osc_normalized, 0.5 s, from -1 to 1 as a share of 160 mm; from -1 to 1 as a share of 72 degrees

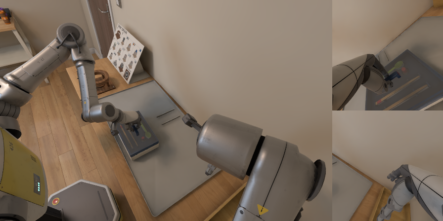R 644 -341 389, 0 0 -100, 100 0 0, 104, tips 9 -10 133, 25 112 135, 7 113 135, -11 113 131. L 536 65 88, 3 6 -100, -100 0 -3, 0, tips 17 -42 133, 17 -61 135, 7 -48 68, -11 -46 60. Base. Camera 386 -401 802, 39 52 -76, 84 -54 6

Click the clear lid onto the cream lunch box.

[-0.002, 0.000, 0.001, 0.000, 0.000, 0.000, -1.00, 0.000, 0.000, 0.000, 0.000, 0.000, 0.000, 0.000, 0.000, 0.000, 0.000, 0.000, 0.000, 0.003, 0.000, -0.031, 0.000, 0.000, 0.000, 1.00, -0.025, 0.168, 0.100, -0.034, -0.162, 0.114, 0.000, 0.000, 0.000, 0.000, 0.000, 0.000, 0.000, 0.000, 0.000]
